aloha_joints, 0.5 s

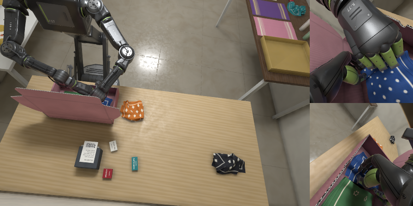R joints 72 -3 -90 69 81 -49 -28, 448 193 52, 13 -1 -99, -8 100 -2, 12, tips 16 36 122, 21 62 124, 4 64 125, -13 65 121, -27 67 109. L joints 64 43 -71 72 104 -62 -71, 548 204 51, 12 0 -99, -7 100 0, 15, tips 15 -34 124, 21 -62 125, 4 -65 125, -13 -62 122, -28 -65 109. Torso joints 429. Base. Camera 937 567 1082, -43 6 -90, -8 99 10
[1.110, 0.751, -1.245, 1.264, 1.812, -1.079, -1.236, 0.16, 0.015, -0.034, 0.124, 0.021, -0.062, 0.125, 0.004, -0.065, 0.125, -0.013, -0.062, 0.122, -0.028, -0.065, 0.109, 1.250, -0.054, -1.575, 1.203, 1.422, -0.848, -0.490, 0.12, 0.016, 0.036, 0.122, 0.021, 0.062, 0.124, 0.004, 0.064, 0.125, -0.013, 0.065, 0.121, -0.027, 0.067, 0.109, 0.429, 0.000, 0.000, 0.000]

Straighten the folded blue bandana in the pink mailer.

[1.071, 0.727, -1.246, 1.227, 1.805, -1.048, -1.273, 0.20, 0.015, -0.030, 0.124, 0.021, -0.064, 0.126, 0.004, -0.064, 0.125, -0.013, -0.064, 0.122, -0.027, -0.066, 0.109, 1.216, -0.063, -1.610, 1.162, 1.427, -0.799, -0.525, 0.20, 0.015, 0.030, 0.124, 0.021, 0.065, 0.125, 0.004, 0.064, 0.125, -0.013, 0.064, 0.121, -0.027, 0.067, 0.109, 0.430, 0.000, 0.000, 0.000]
